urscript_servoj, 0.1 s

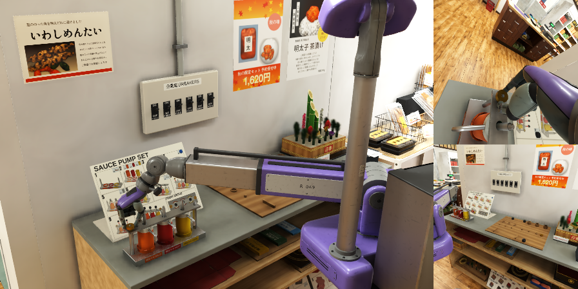R joints -56 91 214 17 -59 -30, 436 690 142, -1 -1 -100, 15 99 -1, 6, tips 14 29 121, 15 67 123, 7 33 79, -8 30 71, -16 30 62. Torso joints 630. Base. Camera -859 899 925, 86 -35 -36, -38 -92 0
servoj([-0.9820, 1.5920, 0.214, 0.3053, -1.0236, -0.5171])
rq_move(239)
set_thumb([0.014, 0.029, 0.121])
set_index([0.015, 0.067, 0.123])
set_middle([0.007, 0.033, 0.079])
set_ring([-0.008, 0.030, 0.071])
set_little([-0.016, 0.030, 0.062])
set_torso([0.630])
set_base([0.000, 0.000, 0.0000])

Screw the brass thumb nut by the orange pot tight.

servoj([-1.0576, 1.5913, 0.196, -0.0822, -0.9498, 0.1360])
rq_move(255)
set_thumb([0.018, 0.047, 0.115])
set_index([0.018, 0.047, 0.118])
set_middle([0.007, 0.032, 0.075])
set_ring([-0.008, 0.029, 0.067])
set_little([-0.015, 0.030, 0.059])
